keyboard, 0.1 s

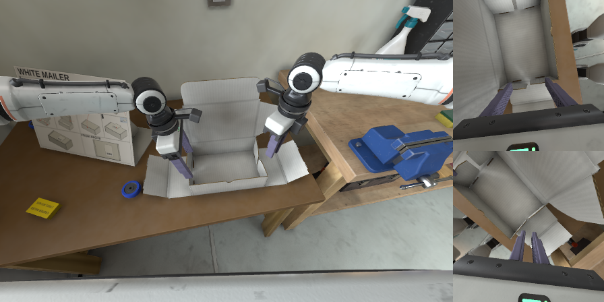R 145 445 338, -5 100 2, 71 2 71, 17. L -124 482 322, 15 99 3, 11 1 -99, 89. Base. Head -1 53. Camera 570, 0 80 60, 100 0 0

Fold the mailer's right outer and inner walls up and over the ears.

R> d23 f3 w7 e6 x17
